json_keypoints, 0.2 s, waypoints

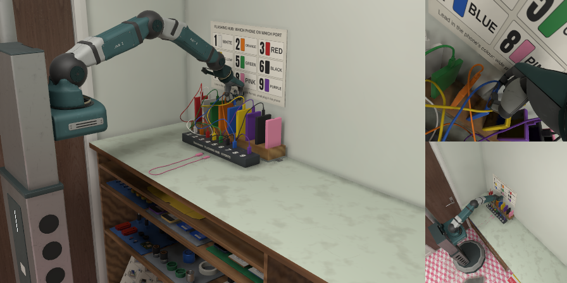R 815 112 178, 5 9 -99, 100 1 5, 2, tips 17 35 107, 18 58 108, 6 45 63. Base. Camera -550 -1573 732, 56 76 -32, 80 -60 -1
{"arm": {"points": [809.2, 100.6, 297.0, 804.4, 111.5, 177.1, 825.9, 111.7, 178.2], "thumb": [17.4, 34.7, 106.6], "index": [18.3, 57.9, 107.9], "middle": [6.3, 44.6, 63.1]}, "base": [0.0, 0.0, 0.000]}

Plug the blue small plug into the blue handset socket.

{"arm": {"points": [809.4, 95.8, 294.9, 805.2, 106.7, 175.0, 825.1, 106.8, 176.0], "thumb": [18.5, 46.6, 100.5], "index": [20.5, 46.9, 101.6], "middle": [6.3, 44.6, 63.7]}}
